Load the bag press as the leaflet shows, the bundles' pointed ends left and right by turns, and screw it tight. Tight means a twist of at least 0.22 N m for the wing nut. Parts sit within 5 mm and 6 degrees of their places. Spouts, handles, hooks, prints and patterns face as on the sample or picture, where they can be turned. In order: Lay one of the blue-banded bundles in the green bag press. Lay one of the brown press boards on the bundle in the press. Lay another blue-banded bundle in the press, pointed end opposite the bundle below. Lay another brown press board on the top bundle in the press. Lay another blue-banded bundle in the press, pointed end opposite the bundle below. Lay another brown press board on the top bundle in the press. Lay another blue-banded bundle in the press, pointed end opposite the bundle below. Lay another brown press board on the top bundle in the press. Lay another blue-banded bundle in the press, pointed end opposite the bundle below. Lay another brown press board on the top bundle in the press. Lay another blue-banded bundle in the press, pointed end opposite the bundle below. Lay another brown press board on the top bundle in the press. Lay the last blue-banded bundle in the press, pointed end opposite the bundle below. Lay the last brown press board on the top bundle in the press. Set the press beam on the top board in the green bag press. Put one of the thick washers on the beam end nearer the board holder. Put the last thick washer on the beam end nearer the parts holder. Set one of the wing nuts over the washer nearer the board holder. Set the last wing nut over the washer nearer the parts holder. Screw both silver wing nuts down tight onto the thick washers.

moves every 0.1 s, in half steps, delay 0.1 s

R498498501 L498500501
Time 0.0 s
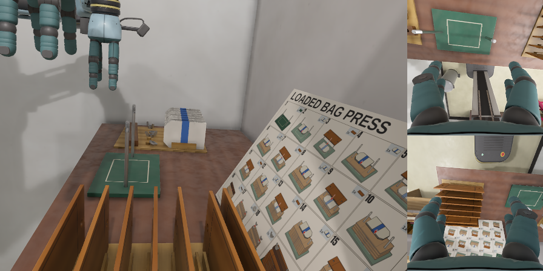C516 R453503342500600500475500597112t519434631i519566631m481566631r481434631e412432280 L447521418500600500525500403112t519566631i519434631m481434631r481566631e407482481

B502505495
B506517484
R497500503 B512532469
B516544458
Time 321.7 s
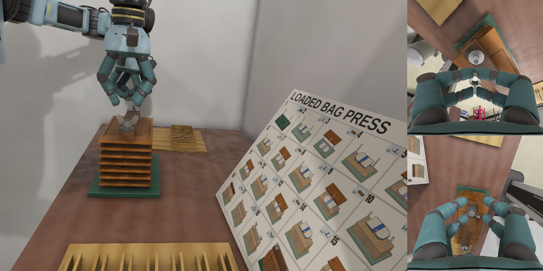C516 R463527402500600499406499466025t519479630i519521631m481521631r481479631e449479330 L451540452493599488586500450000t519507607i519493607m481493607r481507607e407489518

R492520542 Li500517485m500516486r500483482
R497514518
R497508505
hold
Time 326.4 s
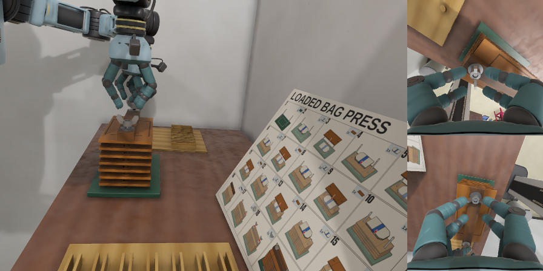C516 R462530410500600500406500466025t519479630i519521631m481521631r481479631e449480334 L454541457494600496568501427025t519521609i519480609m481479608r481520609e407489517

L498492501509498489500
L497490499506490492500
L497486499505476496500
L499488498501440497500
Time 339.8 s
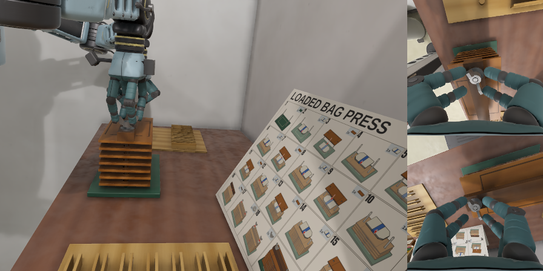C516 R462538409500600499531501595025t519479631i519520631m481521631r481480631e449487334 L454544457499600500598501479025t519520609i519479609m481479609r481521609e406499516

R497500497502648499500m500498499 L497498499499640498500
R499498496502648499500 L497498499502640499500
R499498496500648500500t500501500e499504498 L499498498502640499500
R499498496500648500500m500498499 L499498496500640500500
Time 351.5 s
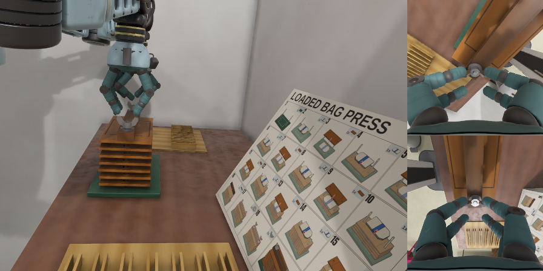C516 R462534409500600500594500534025t518480631i519520631m481521631r481480631e449491334 L455539457500600500446500416025t519520609i519480609m481479609r481521609e407493517

R497498499500350500500 L497498499502352499500
R497500499500350500500 L499498498502350499500
R497500499500350500500e501488497 L499498496502350499500
R499500496500352500500 L499500496500350500500
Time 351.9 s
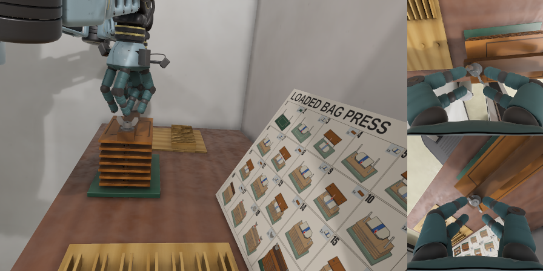C516 R462533409500600500537500593024t518480631i519520631m481521631r481480631e449490334 L455539457500600500526500403025t519520609i519480609m481479609r481521609e407493516

R499498496500352500500 L497500497500350500500
R497498499500352500500 L497498499500352500500e500500500
R497498499500350500500 L497498499500352500500
R497500499500350500500 L497498499500352500500
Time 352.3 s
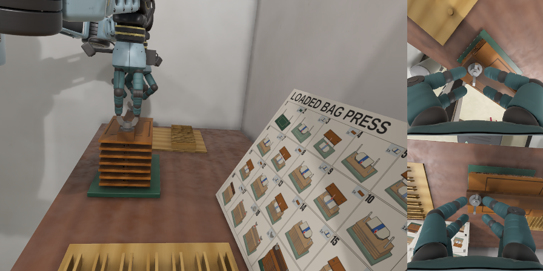C516 R462533409500600500457500590024t518480631i519520631m481521631r481480631e449488334 L455539457500600500589500454025t519520609i519480609m481479609r481521609e407494516

R497500499500350500500 L497500499500350500500
R497500497500352500500 L497500499500350500500
R497498497500352500500e501488497 L497500497500350500500
R497498497500352500500 L499498496500352500500e505502496
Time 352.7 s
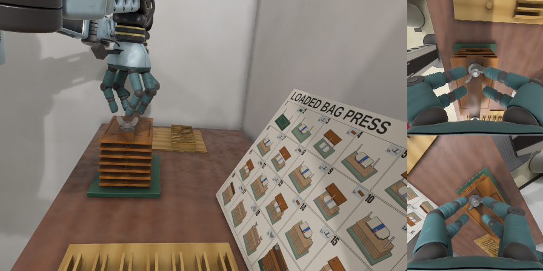C516 R462534409500600500404500529024t518480631i519520631m481521631r481480631e449488334 L454539457500600499594500535025t519520609i519480609m481479609r481521609e407495516

R499498498500350500500 L499498496500352500500
R499498498500350500500 L499498498500350500500
R499500498502350499500 L497498499500350500500
R497500499502352499500 L497498499500350500500
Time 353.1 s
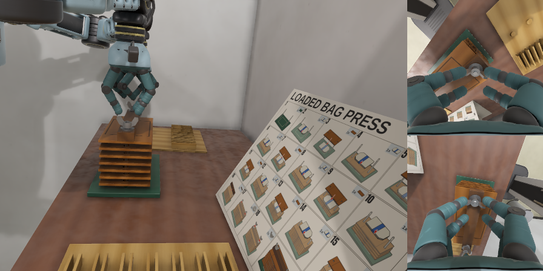C516 R462533409500600500414500449024t518480631i519520631m481521631r481480631e449486334 L455539457500600500537500593025t519520609i519480609m481479609r481521609e407495516

R497498499502358499500 L497498499501358502500
R497498497500398500500 L497500499500398500500
R497498497500442500500 L499500498500442500500
hold
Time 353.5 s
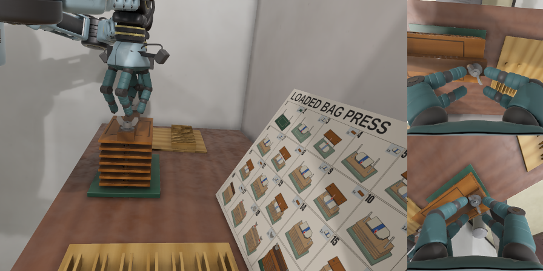C516 R462533409500600500468500405024t518480631i519520631m481521631r481480631e449486334 L454539457500600500467500595025t519520609i519480609m481479609r481521609e407497516

L497498499
hold
hold
R499516498 L497514499
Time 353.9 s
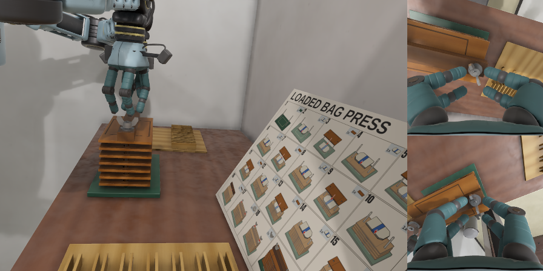C516 R462533409500600500474500404024t518480631i519520631m481521631r481480631e449486334 L454539457500600500462500592025t519520609i519480609m481479609r481521609e407497516

R499530498 L497528497
R499534498 L497534497
R497528499499508498500 L499526498500508500500
R497516499499546498500e499502498 L499514498500544500500
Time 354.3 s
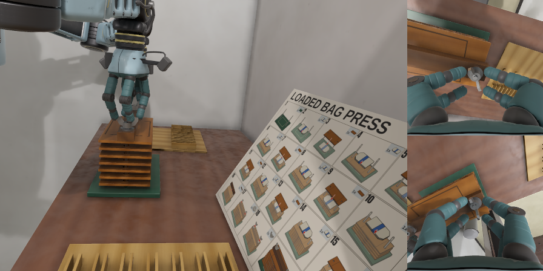C516 R462538409500600500473500404024t518480631i519520631m481521631r481480631e449489334 L454544457500600500463500593025t519520609i519480609m481479609r481521609e407498516

R497506499499590498500 L499506498500586500500
R497500499502624499500 L497502499500620500500
R499500496502642499500 L497500499500636500500r500499500
R499500496500648500500 L497500499500640500500
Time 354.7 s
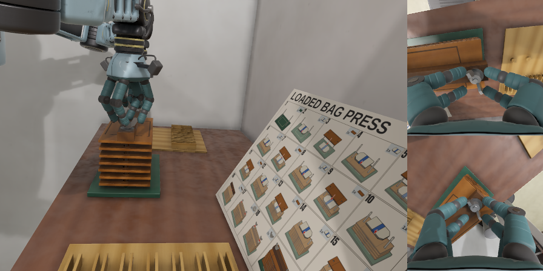C516 R462539409500600500425500434025t518479631i519520631m481521631r481480631e449489333 L454545457500600500517500599025t519520609i519480609m481479609r481521609e407498516

R499500496500650500500 L497498499500642500500i500499500
R497498499500648500500e499506504 L497498499500642500500e503488501
R497498499500648500500 L497500499500642500500
R497498499500648500500t500501499 L499500496500642500500
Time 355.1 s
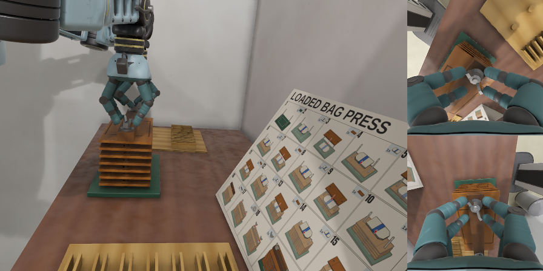C516 R462539409500600500401500511025t518479631i519520631m481521631r481480631e449491334 L454545457499600500582501557026t519520609i519479609m481479609r481521609e407496516

R497500499500650500500m500499500 L499500496499642498500
R497500499500650500500e499510504 L497498497499642498500
R497500499500650500500 L497498499499642498500i500501500
R497498499500650500500m500498500 L497498499500642500500
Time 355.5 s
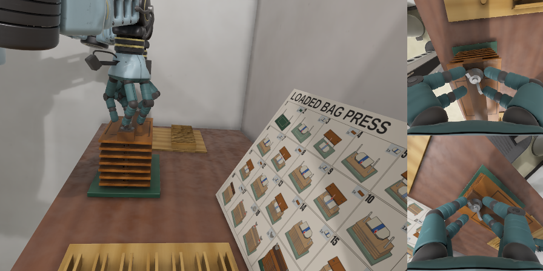C516 R462539409500600499441501581025t518479631i519520631m481522631r481480631e448492334 L454545457500600500598500482026t519520609i519479609m481479609r481521609e407495517

R499498498500650500500 L497498499502644499500
R499498498500648500500e498510501 L497498499502644499500
R499500498500648500500m500498500 L497498499500642500500r500499500
R499500498500648500500 L499498498500642500500
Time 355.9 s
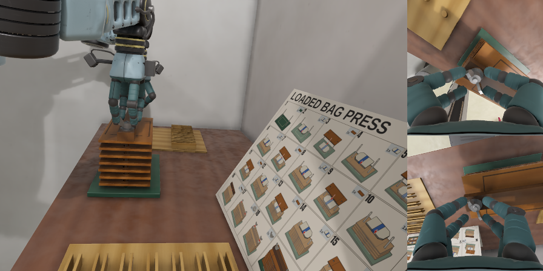C516 R462539409500600499520501598025t518479631i519520631m481521631r481480631e448494335 L454545457500600500555500417026t519520609i519479609m481479609r481521609e407495517

R497500497500650500500t500501500 L499498498500642500500
R497498497500650500500m500498500e498512501 L499498498500642500500e503490501
R497498497500650500500 L497498499500642500500
R499498498499650498500t501500501 L497498499500642500500
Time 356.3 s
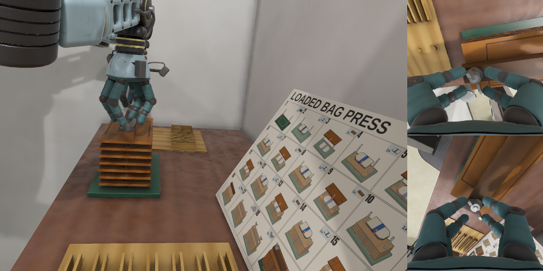C516 R462539409499600500586501551024t518480631i519520631m481521631r481480631e448497335 L455545457500600500480500402026t519520609i519479609m481479609r481521609e407494517

R497500499499650498500e499500498 L497498497500642500500
R497500497499648498500e501492497 L497500497500642500500
R497500497502648499500t500501500 L497500499500642500500
R497498497502648499500 L499500498500644500500
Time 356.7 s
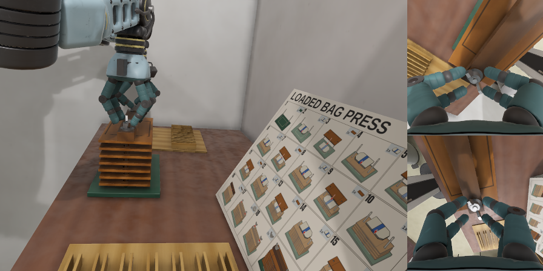C516 R462539409500600500596500471025t519479632i519520631m481520632r481480631e448497335 L454545457500600500416500446026t519520609i519479609m481479609r481520609e407493517

R497498499502650499500e497510499 L499498498500644500500
R497500499500650500500t499501499 L499498498500642500500
R499500496500644500500 L499498496500636500500i500501500
R500500485500612500500m500499499 L508498491500608500500
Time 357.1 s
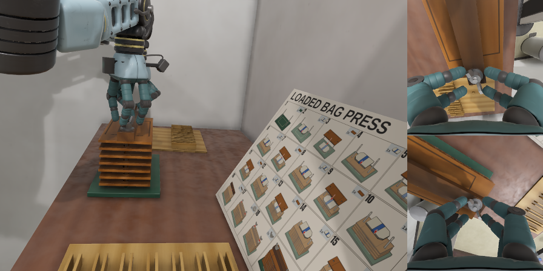C516 R462539409500600500544500410025t519479631i519520631m481520632r481480631e447499335 L455545457500600500402500521026t519520609i519479609m481479609r481521609e407492517

R501498475500576500500 L517498486500574500500i500502499r500500499
R501498475500540500500 L519498486500540500500i500501499
Rm500501500
Li500499501r500497499
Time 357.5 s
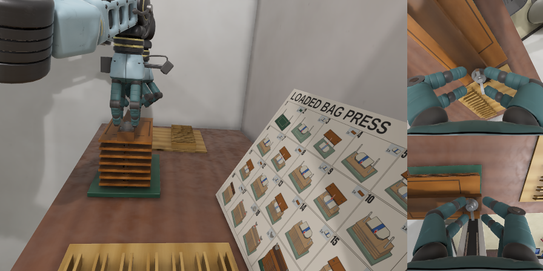C516 R462539406500600501512501401026t518478631i519520631m481519631r481480631e447500332 L457545456500600500415500552024t519520609i519480609m481479609r481523610e409492515

Rt500503499 Li500499501
hold
Lr500496498
R498492501 L493492498r500496498
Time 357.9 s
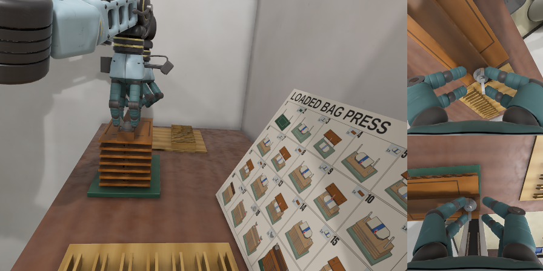C516 R462539406500600500511500401026t518478631i519520631m481520631r481479631e447500332 L457545456500600500415500553025t519520609i519480609m481479609r481522610e409492515

R496478514t500503500 L482478503r500495498
R495470518500494500500t500504500 L477468507500494500500
R495468516500486500500 L481468508502484499500
R497478509500458500500t500499500e509466508 L489478505501456502500r500501500
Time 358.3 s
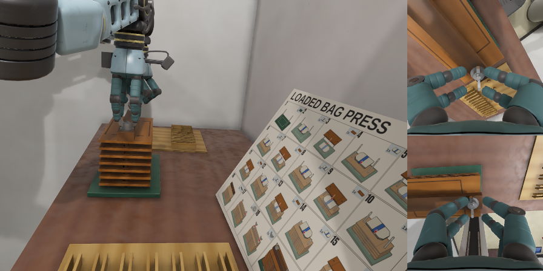C516 R462535408500600500514500401022t518482631i519520631m481520631r481479631e447499335 L455541457500600500414501550025t519520609i519480609m481479609r481518608e407491517

R499488503500418500500e508462500 L496488501501418502500r500502501
R499494498500382500500e506464494 L499494498500386500500
R499498496500362500500t500499500 L499498496500368500500
R497498497502354499500t500499500 L497498499500360500500
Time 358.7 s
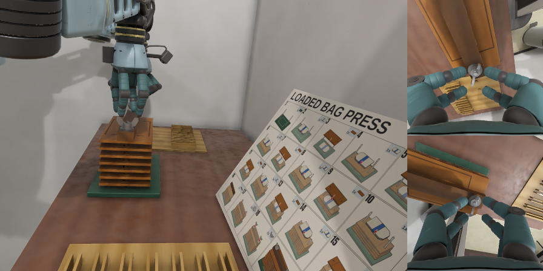C516 R462534409500600500563500422024t518480631i519520631m481520631r481480631e448493335 L455540457500600500400500500025t519520609i519480609m481479609r481520609e407491517

R497498497502352499500 L497498499500356500500e502498499
R497498499500352500500 L497498499500356500500
R497498499500352500500 L497498499500356500500
R497500499500352500500e502486499 L497500499500356500500
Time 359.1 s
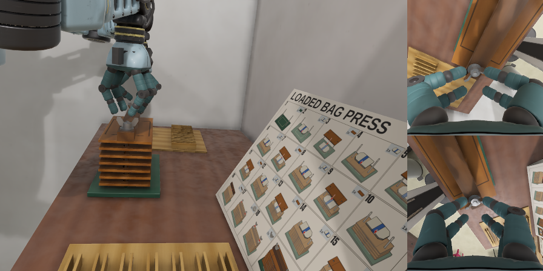C516 R462534409500600500600500493025t518479631i519520631m481520631r481480631e449492334 L455540457500600500431500428025t519520609i519480609m481479609r481520609e407491517

R497500499500350500500 L497500499500356500500
R499500498500350500500 L497498499500356500500
R499498498500350500500 L497498497502356499500
R499498498500352500500 L497498497502356499500
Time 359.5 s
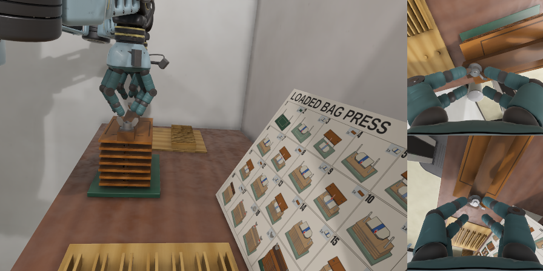C516 R462534409500600500572500569025t518479631i519520631m481520631r481480631e449490334 L454540457500600500504500400025t519520609i519480609m481479609r481520609e407491517

R497498499500352500500 L499500496500356500500
R497500499500352500500e501486497 L499498498500380500500
R497500499500352500500 L499498498500424500500e502498499
R497498497500352500500 L497498499500464500500
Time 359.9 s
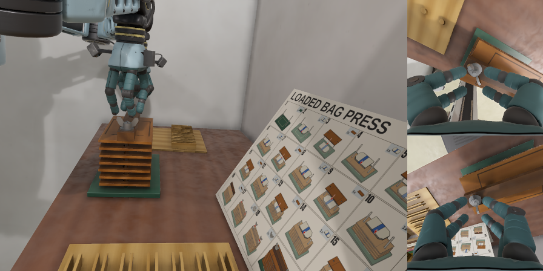C516 R462534409500600500498500600025t518479631i519520631m481520631r481480631e449488334 L455540457500600500566500425025t519520609i519480609m481479609r481520609e407492517

R497498497500352500500
R499498496500352500500
R499500498500352500500
R499500498500350500500
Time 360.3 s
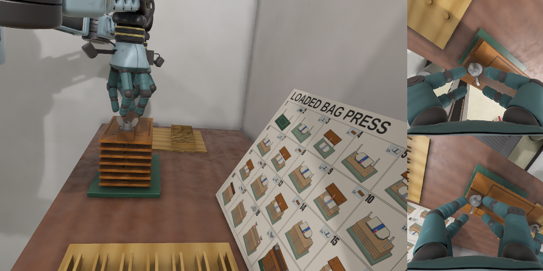C516 R462534409500600500425500566025t518479631i519520631m481520631r481480631e449487334 L455540457500600500570500429025t519520609i519480609m481479609r481520609e407492517

R497500499500350500500
R497498499500350500500
R497498499500352500500e501492502
R497498499500352500500
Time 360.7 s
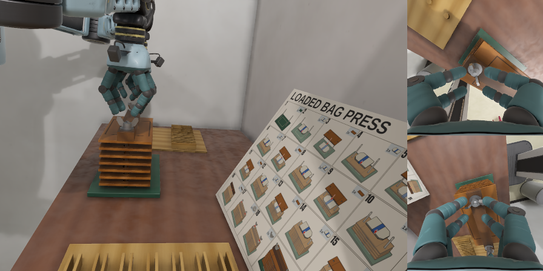C516 R462534409500600500401500489025t518479631i519520631m481520631r481480631e449487334 L455539457500600500570500429025t519520609i519480609m481479609r481520609e407492517

R497498499502352499500
R497500497502352499500
R499500496502352499500
R499500496499376498500
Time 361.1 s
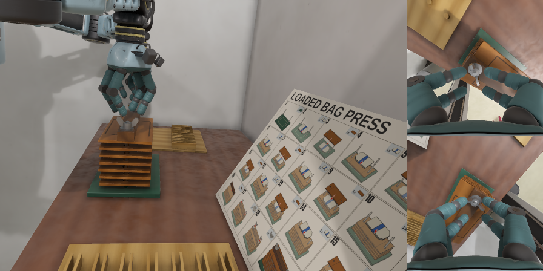C516 R462534409500600500441500420025t518479631i519520631m481520631r481480631e449486334 L455540457500600500570500429025t519520609i519480609m481479609r481520609e407491517

R497500499499420498500
R497498499
R497498499500486500500
hold
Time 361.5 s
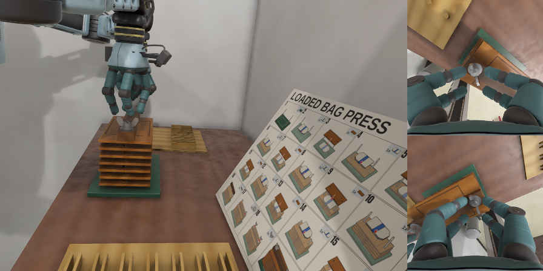C516 R462534409501600500472500404025t518479631i519520631m481520631r481480631e449486334 L455540457500600500570500429025t519520609i519480609m481479609r481520609e407491517

hold
hold
R497516497t500505500i500496500m500496500r500505500e500502500 L497514499t500495500i500505500m500505501r500495501
R497530497e500506500 L497528499r500495501
R497534497i500496500m500496500r500505500 L497534499t500495500i500505500m500505500r500495500
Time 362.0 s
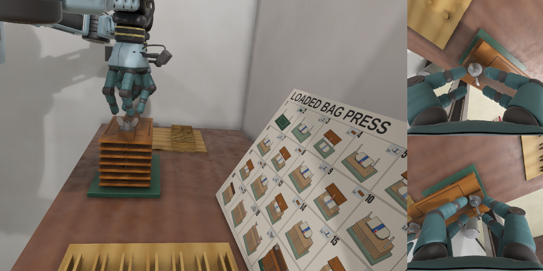C516 R462535409500600500473500404021t518481631i519519631m481519631r481481631e449486334 L455541457500600500570500429021t519518609i519481609m481481609r481518609e407492517

R499526498502508499500t500505500i500496500m500496500r500505500 L497528499502506499500t500495500i500505500m500505500r500494500
R499516496500546500500t500499500i500496500m500501500r500505500 L499516498502542499500t500495500i500505500m500505500r500499500
R499508498500590500500t500499500i500496500m500501500r500505500 L497508499500582500500t500495500i500500499m500505500
R497502497500624500500i500496500r500505500 L497502499500614500500t500495500i500499500m500505500r500501500
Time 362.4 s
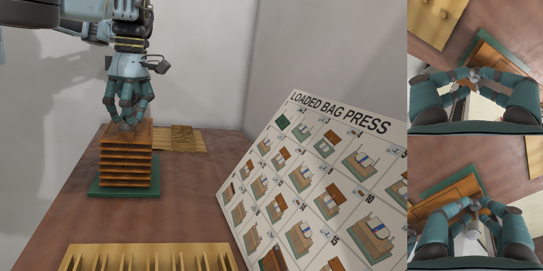C516 R462539409500600500461500408014t518484631i519514631m481516631r481487631e449488333 L455545457500600500562500421010t519512609i519487609m481487609r481514609e407493517

R497500499500640500500i500496500r500505500 L497500499500622500500t500495500i500498500m500505500
R499500496500646500500i500496500r500505500e499504498 L499500496500592500500t500495500m500505500
R499500498500648500500i500496500r500505500 Lt500496500m500505500
R499500498500648500500i500496500r500504500 Lt500499499i500503499m500502499r500497498
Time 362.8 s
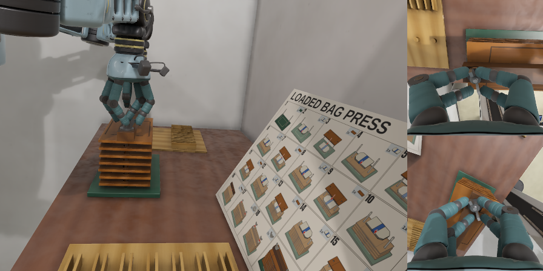C516 R462539409500600500408500460012t518482631i519510631m481518631r481492631e449489333 L455545457500600500508500400007t519506609i519484609m481492609r481516610e407493517

R497500499500646500500i500496500 L497500499t500496495i500511493m500507493r500489493
R497500497500646500500 Lt500492491i500518486m500513486r500482486
R497500497500648500500t500513495i500484491m500481492r500517490 Lt500489489i500521481m500517482r500479481
R497500499500648500500t500524488i500470478m500464480r500532476 Lt500491492i500519484m500514487r500481483
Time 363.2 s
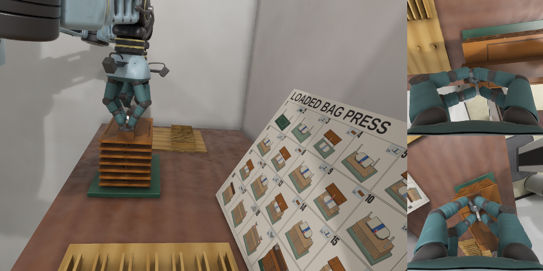C516 R462539409500600500408500540008t518482631i519506631m481519631r481496631e449491334 L455545457500600500503500400000t519503606i519488607m481497605r481512608e407493517

R497500499500648500500t500531482i500463466m500456468r500539464e499508503 Li500517485
R497498499500648500500t500528483i500465468r500537465
R499496498500648500500t501526484i500466469m500459470 Li500517485
R499496498500648500500
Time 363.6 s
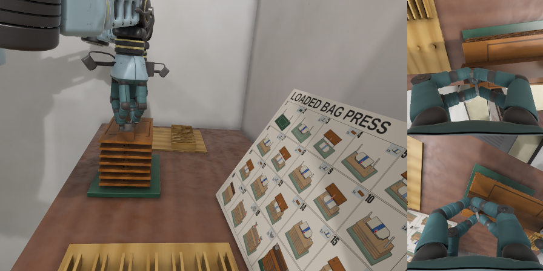C516 R462540409500600500467500594000t518487629i519502628m481514630r481499629e448493334 L455545457500600500503500400000t519503606i519488607m481497605r481512607e407493517

R499496498500640500500
R499496498500602500500t500526485
hold
hold
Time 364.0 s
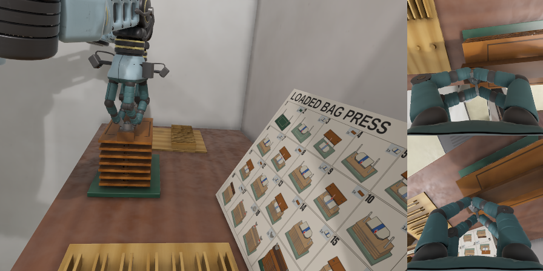C516 R462540409500600500535500594000t518487629i519502628m481514630r481499629e448495334 L455545457500600500504500400000t519503606i519488607m481497605r481512607e407493517

hold
hold
hold
R499496498500526500500e501492497 L497496499500536500500
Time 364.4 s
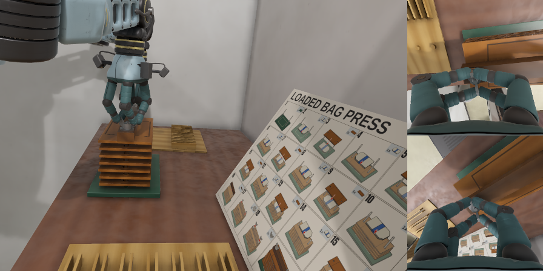C516 R462540409500600500540501592000t518487629i519502628m481514630r481499629e448495334 L455545457500600500504500400000t519503606i519488607m481497605r481512607e407493517

R499496498500546500500 L497496499500564500500
R499496496500546500500 L497496499500564500500
hold
hold
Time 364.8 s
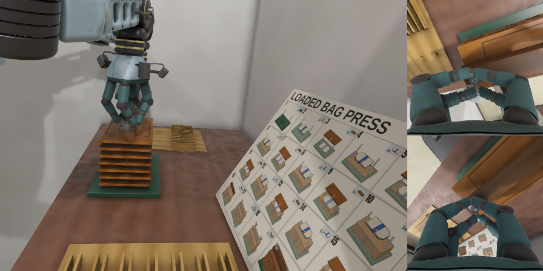C516 R462540409500600500557501582000t518487629i519502628m481514630r481499629e448494334 L455545457500600500478500403000t519502606i519487608m481498605r481513608e407493517

L497496497499510498500i500519483m500511489r500480482
Lr500479481
hold
hold
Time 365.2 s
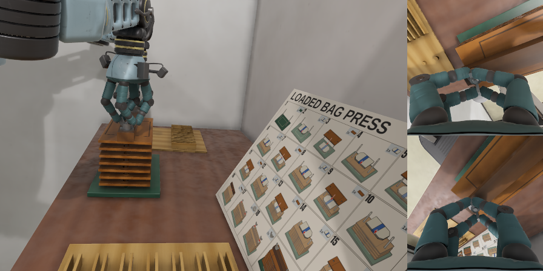C516 R462540409500600500559501581000t518487629i519502628m481514630r481499629e448495334 L455545457500600500475500403000t519502606i519487608m481499606r481514608e407493517

R499496498500512500500
R499496498500520500500
R499496496500520500500
hold
